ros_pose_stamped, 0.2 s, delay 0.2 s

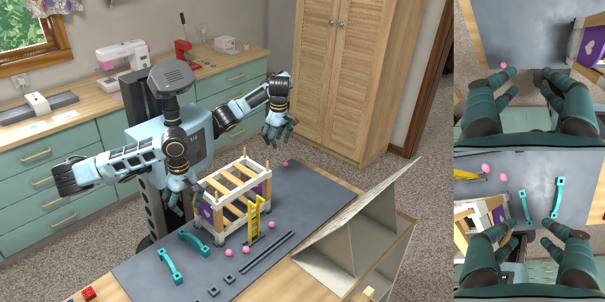R 394 -198 207, 1 1 -100, -10 -100 -1, 38, tips 18 -27 131, 19 27 131, -19 27 131, -19 -27 131. L 346 258 200, 0 0 -100, -3 -100 0, 38, tips 19 27 131, 19 -27 131, -19 -27 131, -19 27 131. Base. Camera 1069 -591 923, -63 53 -57, 66 75 -4
right_pose: {position: {x: 0.3939, y: -0.1980, z: 0.2074}, orientation: {x: -0.999, y: 0.050, z: -0.004, w: 0.005}}
right_gripper: {position: 0.0382}
right_thumb: {thumb_x: 0.0185, thumb_y: -0.0275, thumb_z: 0.1308}
right_index: {index_x: 0.0186, index_y: 0.0269, index_z: 0.1310}
right_middle: {middle_x: -0.0186, middle_y: 0.0270, middle_z: 0.1311}
right_ring: {ring_x: -0.0186, ring_y: -0.0270, ring_z: 0.1311}
left_pose: {position: {x: 0.3458, y: 0.2585, z: 0.2004}, orientation: {x: 1.000, y: -0.014, z: 0.001, w: 0.002}}
left_gripper: {position: 0.0381}
left_thumb: {thumb_x: 0.0186, thumb_y: 0.0269, thumb_z: 0.1309}
left_index: {index_x: 0.0186, index_y: -0.0274, index_z: 0.1311}
left_middle: {middle_x: -0.0186, middle_y: -0.0272, middle_z: 0.1311}
left_ring: {ring_x: -0.0186, ring_y: 0.0270, ring_z: 0.1313}
base: {forward: 0.0000, left: 0.0000, turn_left: 0.000}

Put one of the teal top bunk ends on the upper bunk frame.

right_pose: {position: {x: 0.4108, y: -0.2885, z: 0.1091}, orientation: {x: -0.997, y: 0.071, z: 0.000, w: 0.000}}
right_gripper: {position: 0.0383}
right_thumb: {thumb_x: 0.0185, thumb_y: -0.0278, thumb_z: 0.1310}
right_index: {index_x: 0.0186, index_y: 0.0269, index_z: 0.1311}
right_middle: {middle_x: -0.0186, middle_y: 0.0269, middle_z: 0.1312}
right_ring: {ring_x: -0.0186, ring_y: -0.0279, ring_z: 0.1311}
left_pose: {position: {x: 0.3460, y: 0.2582, z: 0.2004}, orientation: {x: 1.000, y: -0.014, z: 0.001, w: 0.001}}
left_gripper: {position: 0.0383}
left_thumb: {thumb_x: 0.0186, thumb_y: 0.0268, thumb_z: 0.1310}
left_middle: {middle_x: -0.0186, middle_y: -0.0275, middle_z: 0.1308}
left_ring: {ring_x: -0.0186, ring_y: 0.0278, ring_z: 0.1312}
base: {forward: 0.0002, left: 0.0001, turn_left: 0.000}
